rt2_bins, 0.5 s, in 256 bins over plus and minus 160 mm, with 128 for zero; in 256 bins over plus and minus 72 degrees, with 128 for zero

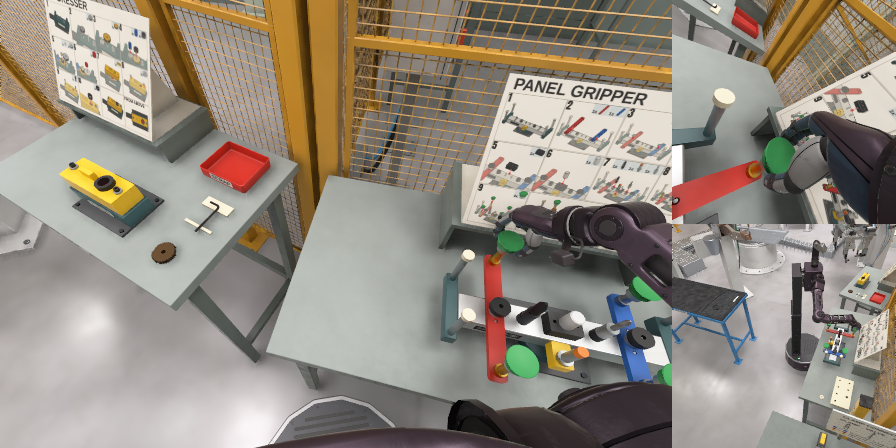R 398 -405 157, 0 1 -100, 95 31 0, 39, tips 13 13 104, 20 64 106, 6 64 106, -9 36 47, -18 35 43. Base. Head -8 55. Camera 121 -13 690, 57 -8 -82, -14 -99 0

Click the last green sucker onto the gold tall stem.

0 127 129 143 128 128 128 83 128 122 128 128 135 128 128 136 128 128 127 132 128 127 131 128 128 128 128 128
